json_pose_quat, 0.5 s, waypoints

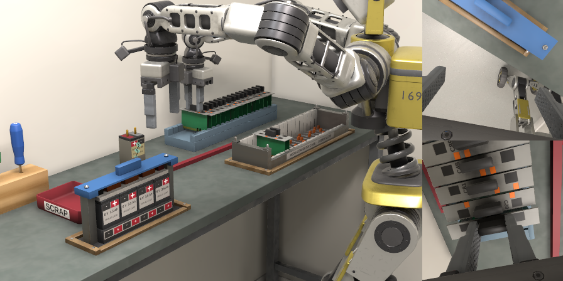R 581 -197 115, 0 0 -100, -95 31 0, 31. L 419 381 265, 0 0 -100, 0 -100 0, 110. Base. Camera -183 1695 687, 33 -89 -32, -94 -35 -1
{"right": {"position": [0.581, -0.197, 0.115], "rotation": [0.000, 0.586, -0.810, 0.000], "gripper": 0.031}, "left": {"position": [0.419, 0.381, 0.265], "rotation": [0.000, -1.000, 0.000, 0.000], "gripper": 0.110}, "base": [0.000, 0.000, 0.000]}

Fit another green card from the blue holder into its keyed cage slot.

{"right": {"position": [0.515, -0.187, 0.194], "rotation": [0.003, 0.582, -0.813, 0.001], "gripper": 0.000}}
